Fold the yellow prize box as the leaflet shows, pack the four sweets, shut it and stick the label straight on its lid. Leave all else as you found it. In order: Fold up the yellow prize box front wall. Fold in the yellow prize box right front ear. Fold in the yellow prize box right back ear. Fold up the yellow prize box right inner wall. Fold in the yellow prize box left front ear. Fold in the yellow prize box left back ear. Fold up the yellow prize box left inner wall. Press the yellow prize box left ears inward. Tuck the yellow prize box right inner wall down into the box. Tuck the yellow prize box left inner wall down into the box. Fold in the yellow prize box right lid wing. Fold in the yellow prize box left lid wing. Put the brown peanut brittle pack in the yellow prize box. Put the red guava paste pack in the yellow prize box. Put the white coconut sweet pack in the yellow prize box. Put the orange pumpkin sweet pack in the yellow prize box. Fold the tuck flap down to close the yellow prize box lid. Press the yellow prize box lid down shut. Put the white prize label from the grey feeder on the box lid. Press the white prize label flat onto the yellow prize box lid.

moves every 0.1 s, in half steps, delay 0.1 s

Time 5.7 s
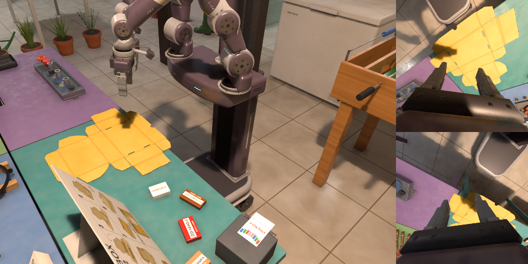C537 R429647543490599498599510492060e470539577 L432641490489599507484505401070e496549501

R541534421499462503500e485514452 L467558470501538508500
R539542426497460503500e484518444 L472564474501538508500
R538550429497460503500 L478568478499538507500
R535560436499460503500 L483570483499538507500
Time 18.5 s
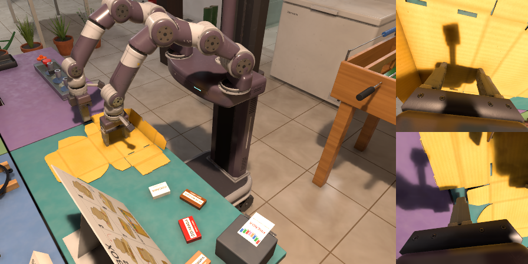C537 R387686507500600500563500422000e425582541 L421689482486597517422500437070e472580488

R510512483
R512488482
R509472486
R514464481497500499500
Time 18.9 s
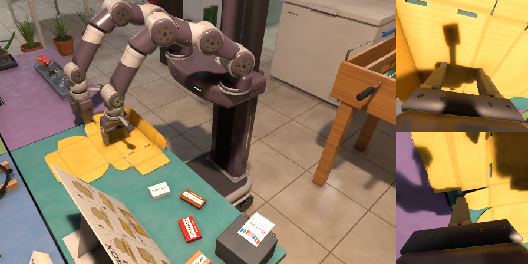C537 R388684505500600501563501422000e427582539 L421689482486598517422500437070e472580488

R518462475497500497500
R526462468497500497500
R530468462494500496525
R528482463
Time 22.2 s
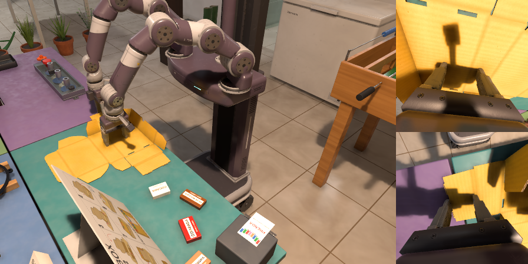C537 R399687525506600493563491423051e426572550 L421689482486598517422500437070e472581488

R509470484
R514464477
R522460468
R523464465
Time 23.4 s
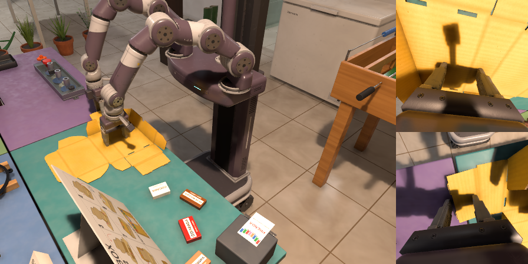C537 R398688525507599492563490423050e425573551 L421689482486597517422500437070e472581488

R511484485
R508470488
R512454482
R516442476
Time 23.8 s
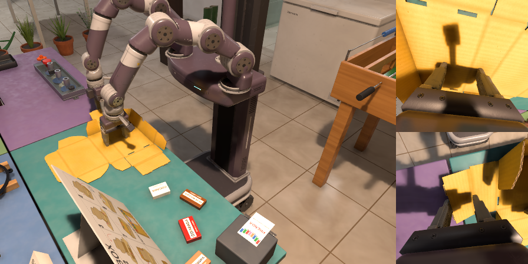C537 R400682523506599492563490423050e428569550 L421689482486598517422500437070e472581488

R524434469
R531434459
R538442450
R542454442500500500500
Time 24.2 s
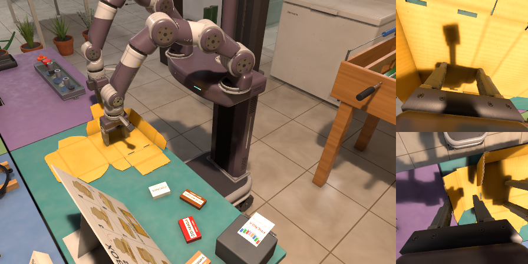C537 R408668514506600492563490423050e437560550 L421689482486597517422500437070e472581488

R545470441
R544482443
R541492447
R536496451
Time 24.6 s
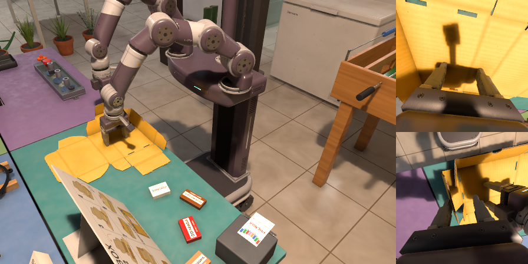C537 R417664503506600493563491423050e444559545 L421689482486597517422500437070e472581488

R519482473
R500462496
R493454505
R496458501
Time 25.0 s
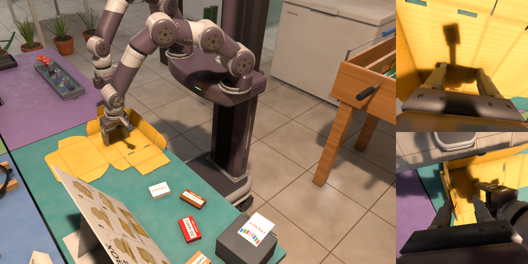C537 R418658501506599492563490423050e447556546 L421689482486597517422500437070e472581488

R499476498
hold
R500500500
hold
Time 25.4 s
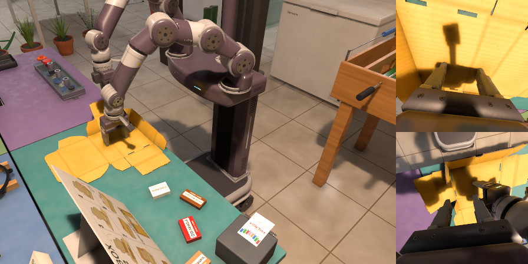C537 R418655501506599492563490423050e448555547 L421689482486597517422500437070e472581488

L503520503
L503504503
R501504497 L508484499
R514522488501500504500 L529456482499500498500
R530544477501500508530 L552432462495500498460
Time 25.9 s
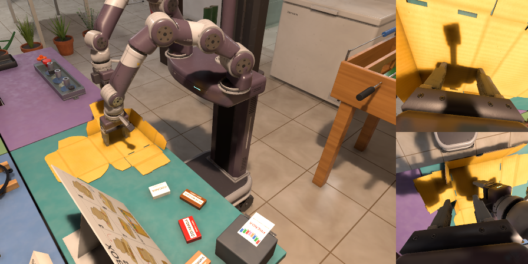C537 R418657500506600493563491423050e448555546 L423685481487598517422500437070e474577487

R533566476501500508500 L568430453493500494460
R528580478501500508500 L575438455493500494460
R519590484503500507500 L586452461493500492470
R514590488501498508500 L596466470493500492500
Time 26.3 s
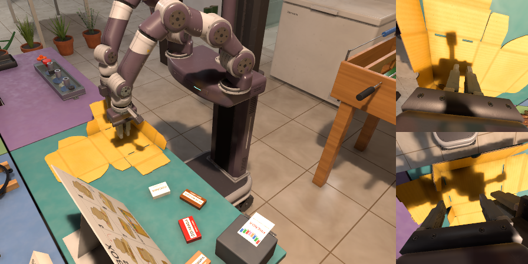C537 R424670495501600494563495423080e448563537 L436673472489598513422499437000e486564485

R512582493501498508500 L603478482493500492500
R507568497501500508500 L605484494493500492500
R504548499500500506500 L604488517493500492500
R501532502 L598496536493500492500
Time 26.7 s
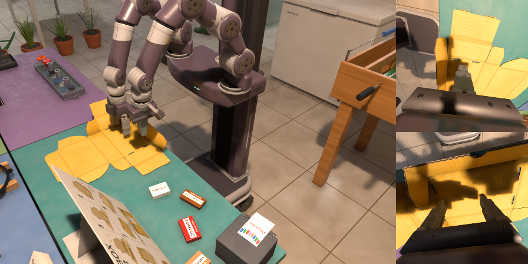C537 R425687494496600497564500423080e447573530 L457669469493599508423500437000e497555487

R501520502 L590516546493500492500
R499520503 L575540547493500492500
L546562533493500494500
L515570511495498493500
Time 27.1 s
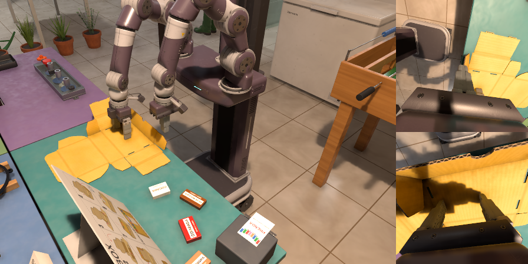C537 R425689494495600495564500423080e447574529 L474674478497600502423499437000e498554490

L479552480499500496500
L454524456503500503500
L441498450510500509500
L436488459517500515500
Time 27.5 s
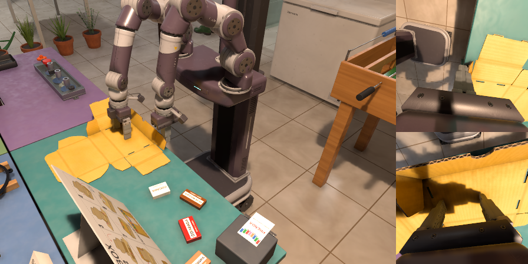C537 R425689494496600496564500423080e447574529 L469683473498600503423500436000e492562484

L434484481520500518500
L434482501518500519500
L443484525514500514500
L458488541509500507500
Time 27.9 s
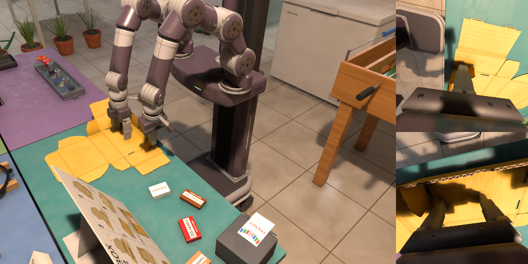C537 R425689494496600496564500423080e447574529 L454680472486598517423500437000e491564481

L473494552
L485500553
L497508551501498502500
L503510540501496502500
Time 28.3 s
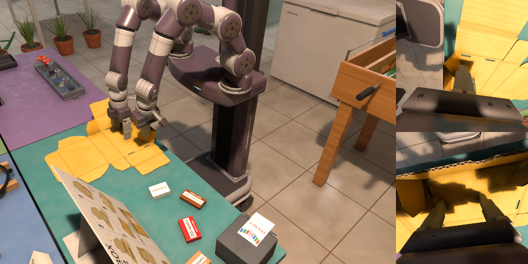C537 R425689494496600496564500423080e447574529 L451680482485597518423500436000e489563487

L499508513501484497500
L488504487502470495500
L483502473504464494500
L482502466503462492500
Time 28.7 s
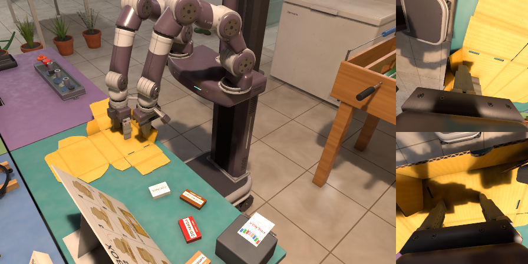C537 R425689494496600496564500423080e447574529 L449681482484597517436503424000e488564487

L481502463501462493500
L481502463501462493500
L485502463501462493500
L487502462501462493540
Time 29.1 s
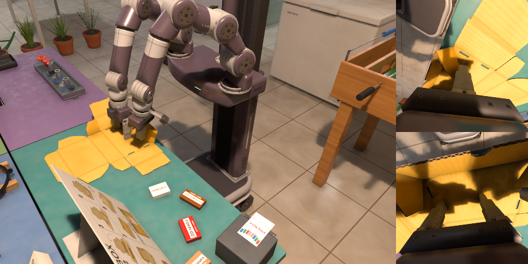C537 R425689494496600496564500423080e447574529 L446682474485598515460507409000e486566483

L487502462501462493540
L488500464501462493540
L490500463501462493500
L491502461501462493500
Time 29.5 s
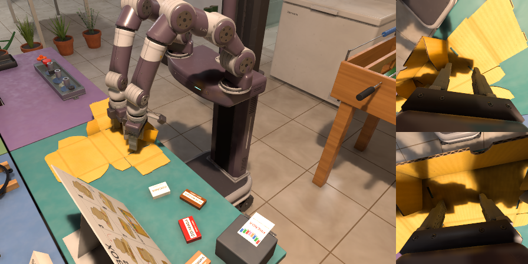C537 R425689494496600496564500423080e447574529 L443682466487598512487510401050e485568480

L491502461501462493500
L491502461501462493500
L491502463501462493500
L491502461501460493500
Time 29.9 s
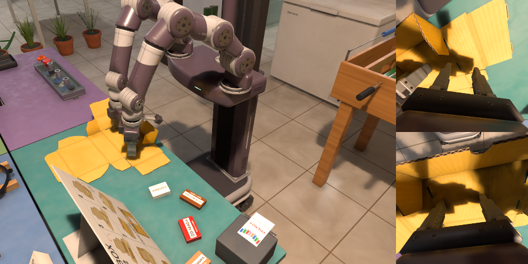C537 R425689494496600496564500423080e447574529 L442682459488599511512512401050e484571476

L491504461501460493500
L490508463501462493500
L488510464502462495500
L487512467501462493500
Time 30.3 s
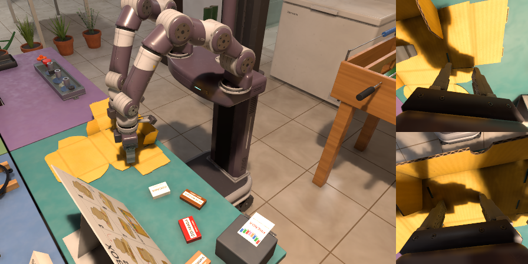C537 R425689494496600496564500423080e447574529 L440684451491599509540512409050e483576472

L487516473501462493500
L486518482500466494500
L488522496501478497500
L488522509500492500500
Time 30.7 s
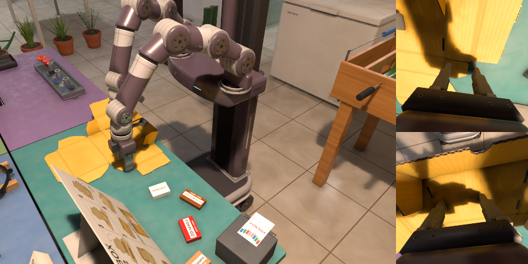C537 R425689494496600496564500423080e447574529 L437687446493599508562511422050e480582470

L487516516
L488508518
L490502513
R501520502
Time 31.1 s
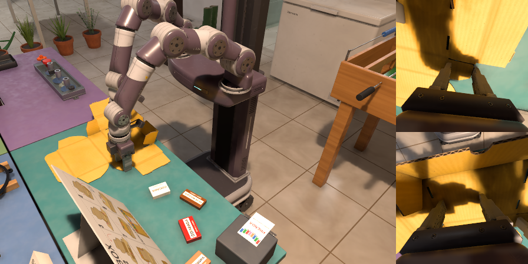C537 R425689494496600496564500423080e447574529 L435689448493600507563510423051e479583471

L494500507
hold
hold
L494494507
L494490507
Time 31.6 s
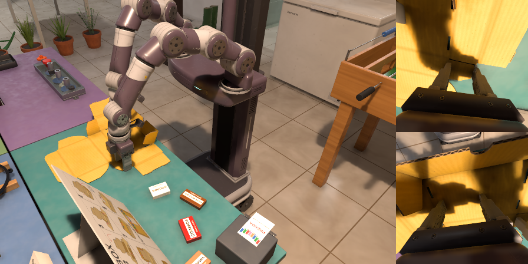C537 R425689494496600496564500423080e447574529 L435689448494600507563510423051e478582472

L494484507
L493482509
L492478512
L490474513
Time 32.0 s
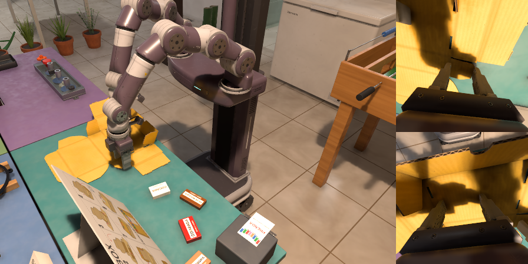C537 R425689494495600496564500423080e447574529 L434685449494600507563510423051e479580473

L488472518
L487472516503500501500
L506478493499500498500
L528486467497500497460
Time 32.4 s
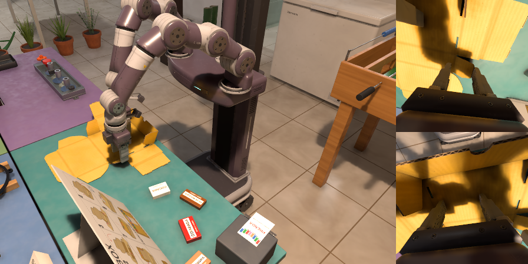C537 R425689494495600496564500423080e447574529 L435680449495600506563508423050e480577474

L541500451493500494460
L541518451491500493460
L526540468493500494500
L510550487496500495500
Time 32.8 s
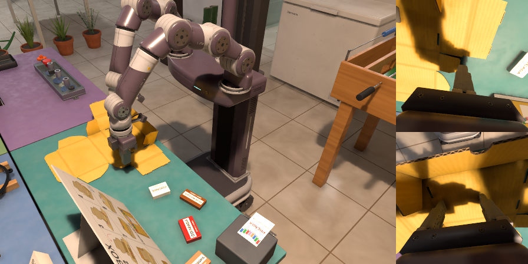C537 R425689494495600496564500423080e447574529 L441683441498600502564502423000e482578470

L495536504497500497500
L488512513
L486488514
L487472512
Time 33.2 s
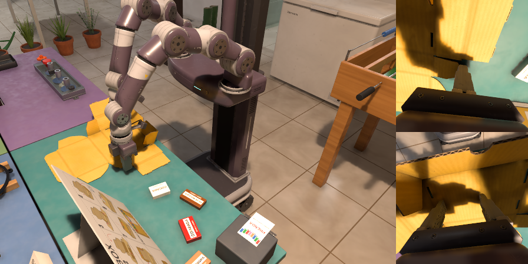C537 R425689494496600496564500423080e447574529 L440687442500600500564500423000e480581471

L485462517501500502500
L480460521503500503500
L473464530504500505500
L469468536504500505525
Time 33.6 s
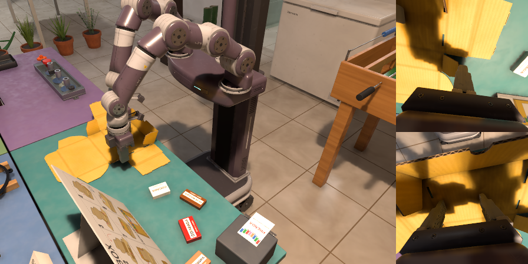C537 R425689494495600496564500423080e447574529 L437679446499600501563502423000e481576474

L471480535506500504500
L474492528506500504540
L480510521503500503525
L482524520503500503500
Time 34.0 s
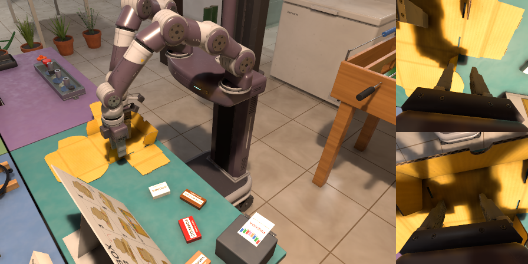C537 R425689494495600496564500423080e447574529 L431677452496600504563506423050e479576477

L483534522503500503500
L481538523503500503500
L486536519503500503500
L493530509
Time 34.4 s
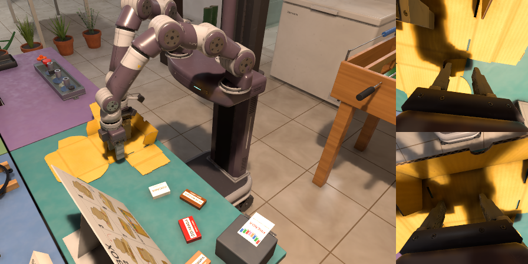C537 R425689494496600496564500423080e447574529 L428685457495600507563509423050e476581478

L514510486
L536488462
L556480447
L570482448
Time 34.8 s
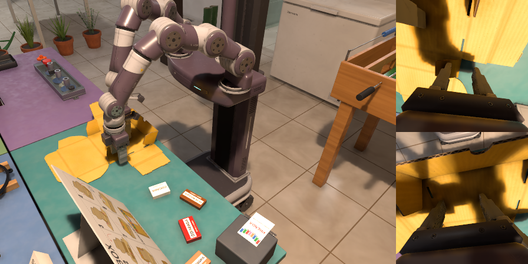C537 R425689494496600496564500423080e447574529 L434684451494600507563510423050e479579474

L580486457
L584492468502500499500
L588500484
L588508499500500500500
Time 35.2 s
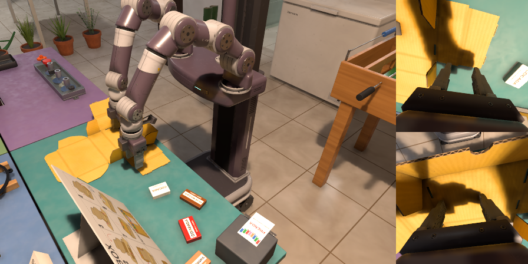C537 R425689494495600496564500423080e447574529 L454683444493599508563510423050e489572469

L574520511500500500500
L552528518
L525530518
L502526514
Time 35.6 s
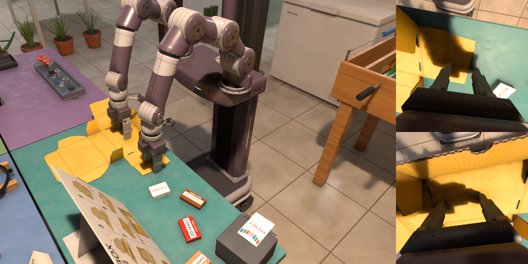C537 R425689494495600496564500423080e447574529 L463688447493599508563511423050e492571467

L489518515
L487508516
L489502511
L493502505503500501500
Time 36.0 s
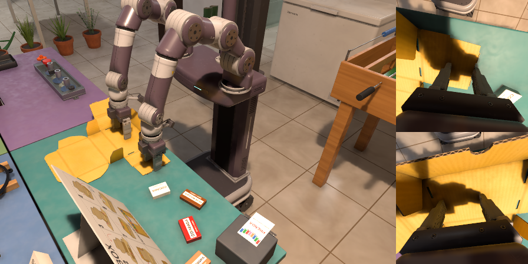C537 R425689494495600496564500423080e447574529 L461689449494600507563509423051e490572469

L495500504
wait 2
L495498504
L494494502
L493486505
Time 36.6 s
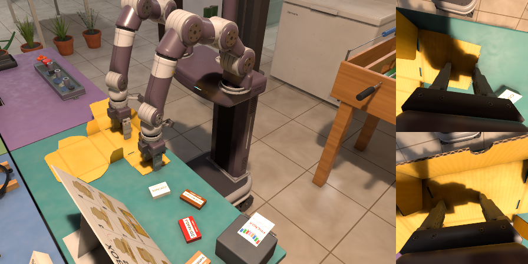C537 R425689494495600496564500423080e447574529 L461689449494600508563510423051e491572469

L492478507
L487470512
L482462520
L474458528
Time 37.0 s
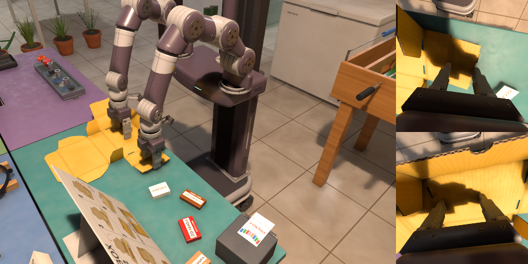C537 R425689494495600496564500423080e447574529 L461684450494600507563510423052e492568471

L471464531
L492488507
L515514479
L524538464
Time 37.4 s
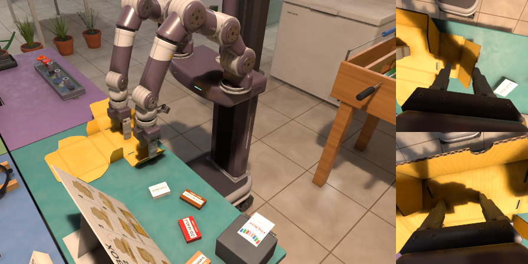C537 R425689494495600496564500423080e447574529 L459679452494600508563510423050e493566473

L522550470
L511546485
L500532500
L491516510
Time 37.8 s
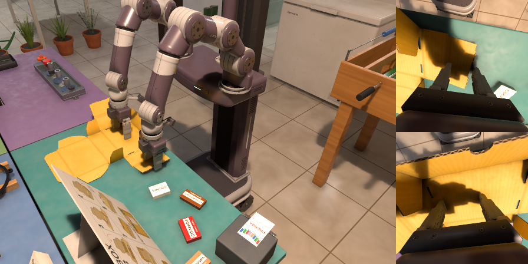C537 R425689494496600496564500423080e447574529 L462688447493599509563511423050e492572467

L487500516
L488484513
L491470510
L489454515
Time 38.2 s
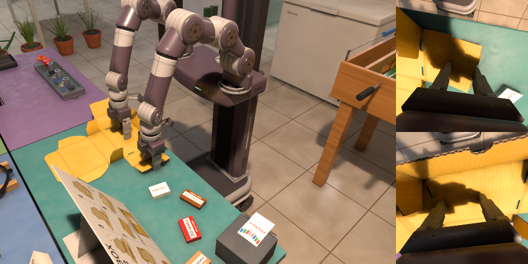C537 R425689494495600496564500423080e447574529 L460687449493599508563511423050e491570470

L483440522
L475434529
L467434537
L461442548
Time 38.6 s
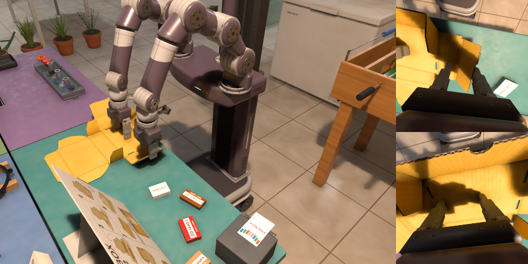C537 R425689494495600496564500423080e447574529 L456673456493599508563511423050e493562477

L454452553501500502490
L454466553506500504500
L457476549509500507486
L460488546513500510500
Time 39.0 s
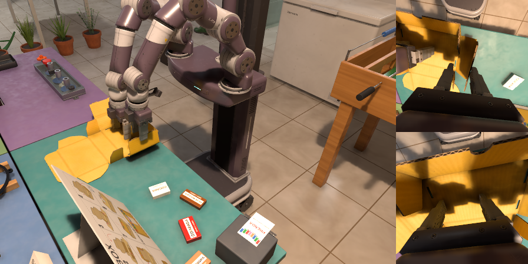C537 R425689494495600496564500423080e447574529 L448665465492599510563513423029e493558485

L461498544515500511496
L465508542513500512500
L471510535510500509500
L484498519
